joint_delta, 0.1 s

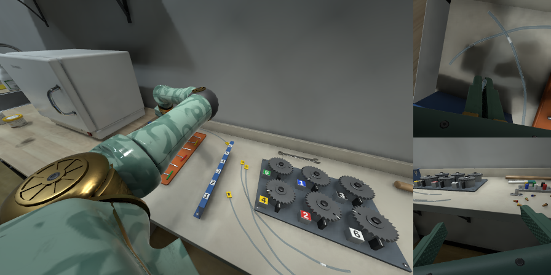R joints -28 39 41 106 -64 75 -119, 375 -420 59, 71 70 -7, 70 -69 19, 110. L joints 106 19 100 77 69 74 -91, 395 719 51, 7 31 -95, 46 -85 -24, 3. Torso joints 251. Base. Head 52 36. Camera 157 69 451, 50 64 -59, 79 -62 0

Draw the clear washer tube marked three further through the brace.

R501500497497499500498500 L499514513477536473500497 T501 B500500500
